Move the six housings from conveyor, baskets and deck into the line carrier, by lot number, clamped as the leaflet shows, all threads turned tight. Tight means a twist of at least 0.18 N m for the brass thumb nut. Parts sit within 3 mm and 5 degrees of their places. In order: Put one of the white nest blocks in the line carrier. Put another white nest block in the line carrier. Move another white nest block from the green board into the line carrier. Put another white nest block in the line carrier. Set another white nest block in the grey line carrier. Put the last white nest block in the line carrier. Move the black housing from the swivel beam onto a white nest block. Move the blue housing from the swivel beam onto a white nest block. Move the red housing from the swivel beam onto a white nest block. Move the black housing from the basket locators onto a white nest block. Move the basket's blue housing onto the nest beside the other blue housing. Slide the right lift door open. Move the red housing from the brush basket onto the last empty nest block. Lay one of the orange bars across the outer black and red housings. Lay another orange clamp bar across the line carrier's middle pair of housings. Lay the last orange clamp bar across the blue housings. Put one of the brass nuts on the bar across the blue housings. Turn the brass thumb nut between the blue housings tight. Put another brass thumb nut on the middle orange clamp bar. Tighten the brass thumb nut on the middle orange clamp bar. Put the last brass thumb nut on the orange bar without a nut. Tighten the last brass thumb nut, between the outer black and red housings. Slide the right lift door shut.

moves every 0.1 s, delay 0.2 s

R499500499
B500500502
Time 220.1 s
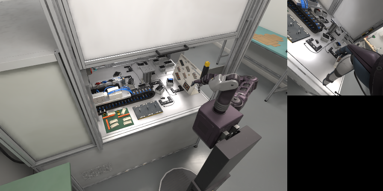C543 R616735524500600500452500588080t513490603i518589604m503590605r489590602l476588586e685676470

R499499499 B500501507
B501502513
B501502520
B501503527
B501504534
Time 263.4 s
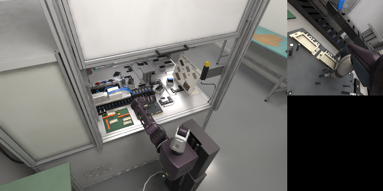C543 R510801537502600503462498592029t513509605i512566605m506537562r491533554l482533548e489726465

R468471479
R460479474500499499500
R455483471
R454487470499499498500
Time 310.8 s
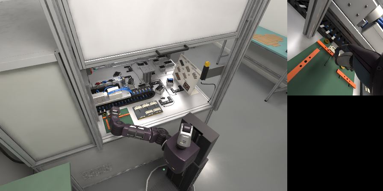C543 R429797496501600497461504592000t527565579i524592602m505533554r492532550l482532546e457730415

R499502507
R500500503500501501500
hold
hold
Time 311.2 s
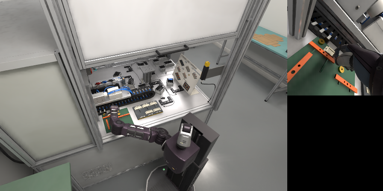C543 R428798500501600497465503594000t527565579i524592602m505533554r492532550l482532546e456734419

hold
hold
R501506500
R502512501
R502514502
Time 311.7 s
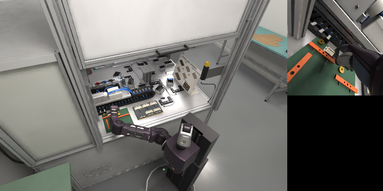C543 R428799500501600497465503594000t527565579i524592602m505533554r492532550l482532546e456734419

R501511501e500504506
R501508500
R501505500
R501503500
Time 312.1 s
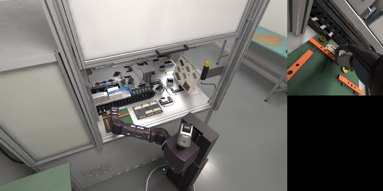C543 R428804501501600497465503594000t527565579i524592602m505533554r492532550l482532546e456736421

R500501501
R499500505
R498499510
R498499510
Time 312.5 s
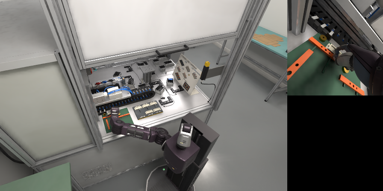C543 R428805502501600497465503594000t527565579i524592602m505533554r492532550l482532546e456737422

R498499507
R499498503
R500497501
R501492500
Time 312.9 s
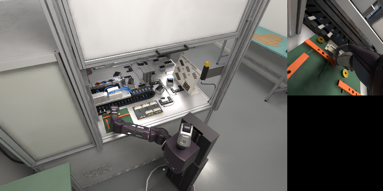C543 R427805505501600497465503594000t527565579i524592602m505533554r492532550l482532546e456739425

R501487499
R501483499
R501483499
R501489499
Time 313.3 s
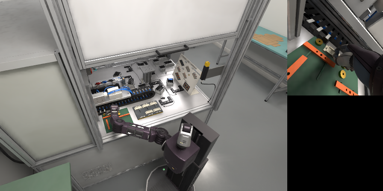C543 R427802505501600497465503594000t527565579i524592602m505533554r492532550l482532546e456738425

hold
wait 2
Rt500499502i499500500
Rt499487513i496500501m500501501
Rt495462526i493499502m500501504r500500501l500500501
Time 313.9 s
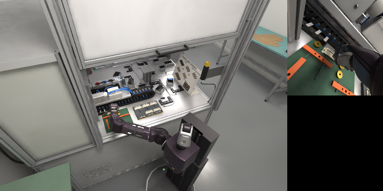C543 R427798505501600497465503594000t527565579i524592602m505533554r492532550l482532546e457736424

Rt490439524i492497502m501502506r500501503l500500502
Rt488438512i493497501m501501505r500502505l501500502
Rt489456501i495498501m500502505
Rt493477496l501500501
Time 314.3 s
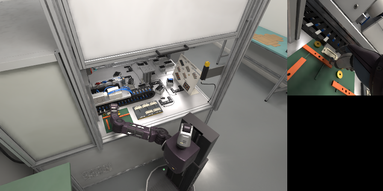C543 R427798505501600497465503594027t521523606i517591604m505535558r492532551l482532547e457736424

hold
Rr500500501
R500499503501501500500t500514501i500489501l500501502
R497498509t500516501i499488501
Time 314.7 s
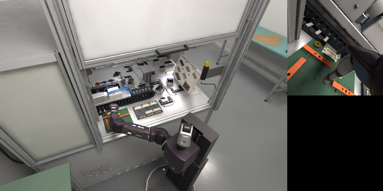C543 R427798505501600497465503594058t513491604i513588604m505536562r492534555l482532548e457736424

R496497513502501500500t501515501i500487501
R496497514502501501500t500512500i500490500
R497497510502501501500t500506500i500489500
R499498506t500505500i500491500
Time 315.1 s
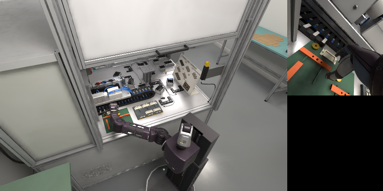C543 R425798509501600499467501594037t513506605i513575606m505536562r492534555l482533550e457739427

R500499503t500503500i500496500
R500499501t500503500i500498500
Rt500499500i500498500
Rt500504500i500493499r500500499l500500499
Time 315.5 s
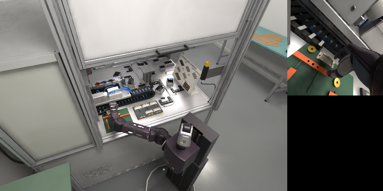C543 R424797512500600500467500594026t512512605i513565606m505536562r492534555l482533550e457740429

Rt501500500i500499500r500501500l500501500
Rt500502500r500500501l500501500
Ri500503500r500500501l500500501
hold
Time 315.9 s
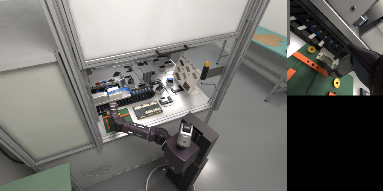C543 R424797512500600500467500594022t513514605i513562605m505536562r492534555l482533550e457740429

hold
R501500501t500499500i500501500
R500502502i500501500
R500503503500499500500
R500504503500498500500
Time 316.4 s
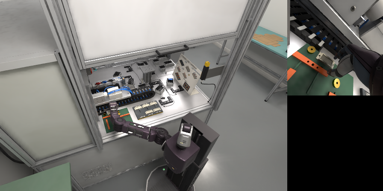C543 R424797512500600500467500594023t513514605i513564605m505536562r492534556l482533551e457740429

R499503503
R499503503500498501500
R500504504500498501500
R500504504500498500500
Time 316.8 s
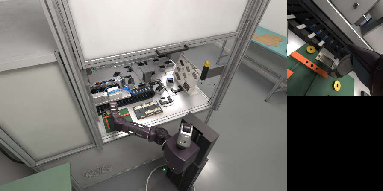C543 R424799514500600500465500594024t512513605i513565605m505536562r492534556l482533551e458741432

R500504503500498500500e503500507
R500504502500498500500
R500505501
R500505501
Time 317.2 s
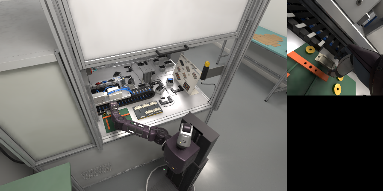C543 R423801515500600500463500593024t512513605i513565605m505536562r492534556l482533551e459741434

R500505501500499500500
R500505501
R501505501
R501505500
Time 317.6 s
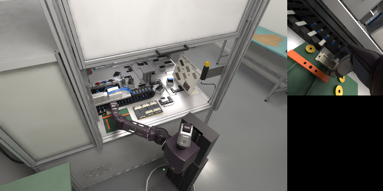C543 R423803516500600500462500592024t512513605i513565605m505536562r492534556l482533551e459742435

R501505500
R501504499
R501502499
hold
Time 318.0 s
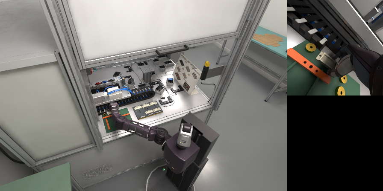C543 R423806517500600500461500592024t512513605i513565605m505536562r492534556l482533551e459744436

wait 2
Rt500506500i500495500
hold
Ri500495500
Rt500505500i500495500
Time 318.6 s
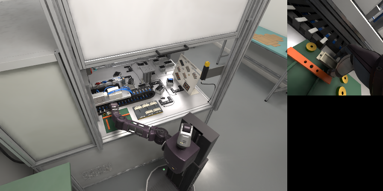C543 R423806517500600500461500592021t513516605i513563605m505536562r492534556l482533551e459744436

Ri500495500
Rt500500499i500497500
Rt500505499i500495499r500500499l501500499
Rt501511497i501489497m500500498r500500497l501500498
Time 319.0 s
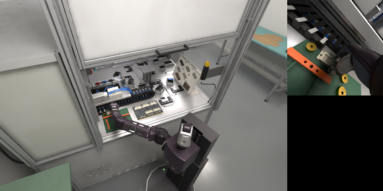C543 R423806517500600500461500592016t512519605i513559606m505536562r492534556l482533551e459744436

Rt502516496i502485496m500500497
Ri502486496l501500498
R501495498t501515496i502486496m500500497r500500498l501500498
R503485495r500500498
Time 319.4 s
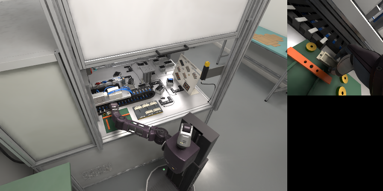C543 R423806517500600500461500592014t513520604i513558605m505536560r492534553l483533549e459744436

R509476490500499501500m500500497r500500498l500500498
R519470484r500500498l500500498
R529467485498499502500e503462484
R538464494497498502500m500500498r500500498l500500498e509458496
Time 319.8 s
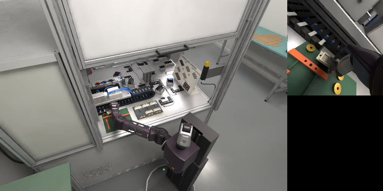C543 R426799513499600500460500592014t512521604i513558605m505536556r492534551l483533546e458737431

R544464504496498503500
R546466508496498503500
R548473507497498503500i502485496m500501498r500501498l500501499
R553485502498498502500
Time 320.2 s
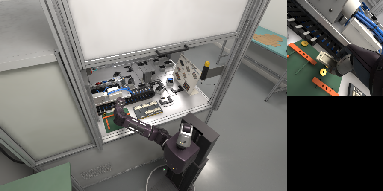C543 R440786513495600496458502591014t512521604i513558605m505536555r492533549l482533545e461724430

R556497498499499502500
R556504496
R556508495
R556511494501500500500r499501499l500501499e509497517
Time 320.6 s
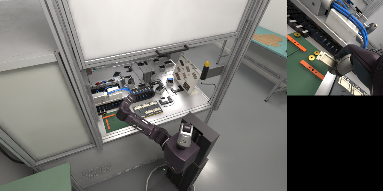C543 R464781513491599493456502590014t512521604i514558605m505537553r492534548l482534544e468714435

R555511493501502499500
R555512492501505498500
R550515492502506497500
R541523493502505497500
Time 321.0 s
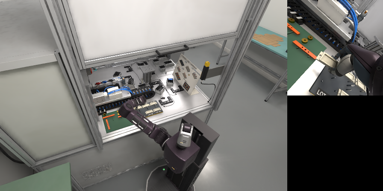C543 R486786511492600495459501591014t512521604i514558605m505537553r491535547l482535543e471713442

R528527494501504497500
R514526496
R504520498
R500512499
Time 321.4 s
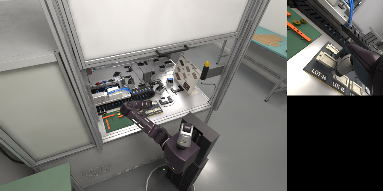C543 R498796509495600497464501593014t512521604i514558605m505537553r491535547l482535543e471719448

R500505499t503515497r500501500
hold
hold
hold
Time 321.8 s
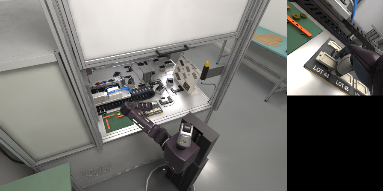C543 R498799509495600497464501593014t513521604i514558605m505537553r491535547l482535543e471721450

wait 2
R500500499501500500500
R501502499502501499500
R502504499503501498500
R501505499
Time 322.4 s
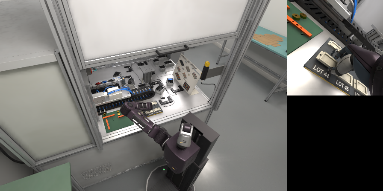C543 R498799509495600497464501593014t514521605i514558605m505537553r491536547l482535543e471721450

R500505499t500515496
R500505499
R500504499
R500504499
